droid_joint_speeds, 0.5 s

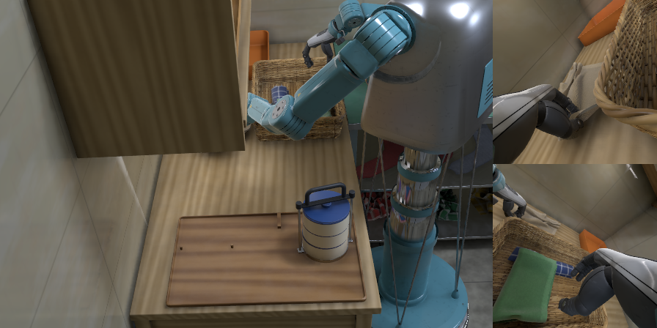R joints 31 30 -50 114 15 -82 47, 443 -119 188, 0 0 -100, 99 15 0, 48, tips 15 15 124, 21 78 125, 4 78 125. L joints 38 24 -59 61 10 -39 55, 562 211 32, 9 1 -100, -100 -2 -9, 0, tips 16 -44 123, 21 -56 125, 3 -53 123. Torso joints 453. Base. Camera -557 1360 1221, 53 -57 -63, -77 -63 -7

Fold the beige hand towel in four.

[0.00, 0.00, 0.00, 0.00, 0.00, 0.00, 0.00, 0.50, 0.000, 0.000, 0.000, 0.000, 0.000, 0.000, 0.000, 0.000, 0.000, -0.23, 0.26, 0.12, 0.46, -0.08, -0.26, 0.19, 1.00, 0.000, 0.000, 0.000, 0.000, 0.000, 0.000, 0.000, 0.000, 0.000, 0.000, 0.000, 0.000, 0.000]
